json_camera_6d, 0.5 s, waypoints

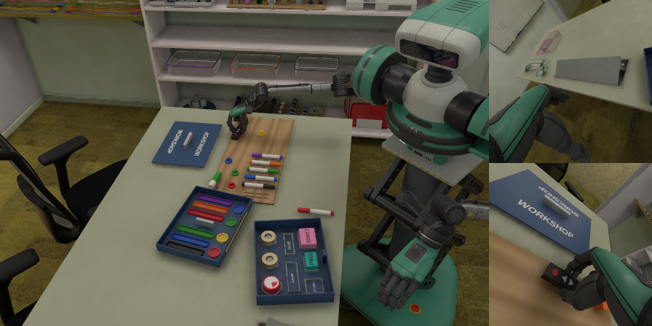R -24 -141 2031, 6 77 63, -94 -17 29, 24, tips 16 29 124, 24 68 126, 6 68 125, -10 40 63, -21 39 57. L 365 290 1118, 5 78 63, 79 -42 46, 96, tips 15 12 123, 21 -106 124, 4 -106 125, -13 -107 122, -28 -104 102. Base. Camera 1196, -6 -77 -63
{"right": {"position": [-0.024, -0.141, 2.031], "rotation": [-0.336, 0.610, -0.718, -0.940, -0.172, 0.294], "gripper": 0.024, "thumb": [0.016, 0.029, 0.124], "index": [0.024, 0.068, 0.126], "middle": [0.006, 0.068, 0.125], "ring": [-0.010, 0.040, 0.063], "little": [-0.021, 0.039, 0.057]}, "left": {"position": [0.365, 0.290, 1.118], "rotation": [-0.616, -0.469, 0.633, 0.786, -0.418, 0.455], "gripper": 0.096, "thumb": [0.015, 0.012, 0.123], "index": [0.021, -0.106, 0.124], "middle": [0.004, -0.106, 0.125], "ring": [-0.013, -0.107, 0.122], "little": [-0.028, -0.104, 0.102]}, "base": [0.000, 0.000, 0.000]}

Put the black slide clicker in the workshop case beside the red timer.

{"right": {"position": [-0.026, -0.162, 2.009], "rotation": [-0.336, 0.610, -0.718, -0.940, -0.172, 0.294], "gripper": 0.009, "thumb": [0.017, 0.043, 0.121], "index": [0.023, 0.060, 0.123], "middle": [0.006, 0.061, 0.123], "ring": [-0.010, 0.041, 0.058], "little": [-0.021, 0.040, 0.053]}, "left": {"position": [0.365, 0.290, 1.118], "rotation": [-0.616, -0.469, 0.633, 0.786, -0.418, 0.455], "gripper": 0.096, "thumb": [0.015, 0.012, 0.123], "index": [0.021, -0.106, 0.124], "middle": [0.004, -0.106, 0.125], "ring": [-0.013, -0.107, 0.122], "little": [-0.028, -0.104, 0.102]}, "base": [0.000, 0.000, 0.000]}
